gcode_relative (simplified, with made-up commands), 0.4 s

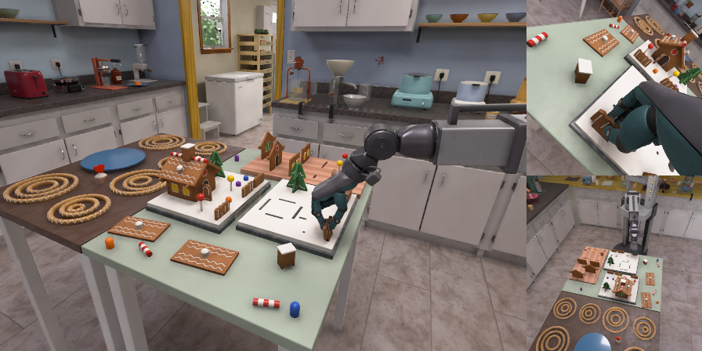R 607 365 46, -13 -3 -99, 86 50 -12, 3, tips 15 40 121, 23 60 122, 7 56 123, -8 29 65, -17 31 56. Base. Camera 272 908 452, 66 -63 -41, -69 -73 1

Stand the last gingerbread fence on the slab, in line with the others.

G91 G1 X-3.2 Y-0.7 Z-2.8 A1.7 B-4.2 C0.0 S0.0
